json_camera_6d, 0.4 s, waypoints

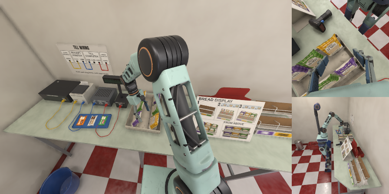R -13 122 687, 33 81 49, -54 59 -61, 96. Base. Camera 725, 0 -72 -70
{"arm": {"position": [-0.013, 0.122, 0.687], "rotation": [0.776, 0.063, -0.627, -0.538, 0.587, -0.606], "gripper": 0.096}, "base": [0.000, 0.000, 0.000]}

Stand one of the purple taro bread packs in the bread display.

{"arm": {"position": [-0.103, 0.103, 0.711], "rotation": [0.818, -0.275, -0.505, -0.204, 0.681, -0.703], "gripper": 0.110}, "base": [0.000, 0.000, 0.000]}
